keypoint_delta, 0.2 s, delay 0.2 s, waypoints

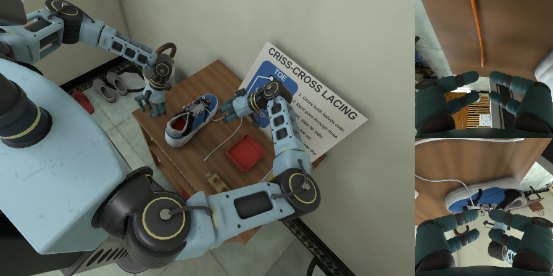R 115 673 431, -61 76 20, -61 -29 -74, 14, tips 19 -15 109, 19 15 109, -19 15 109, -19 -15 109. L -172 788 474, -32 87 -39, 77 0 -64, 14, tips 19 15 110, 19 -15 109, -19 -15 109, -19 15 109. Base. Camera 820, 8 90 43, 100 -9 0

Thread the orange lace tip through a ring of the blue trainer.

R500500500503501503497499497t500499500i500501500m500500500r500500499 L498512501505501498498501504t500500500m500500500 B500500500
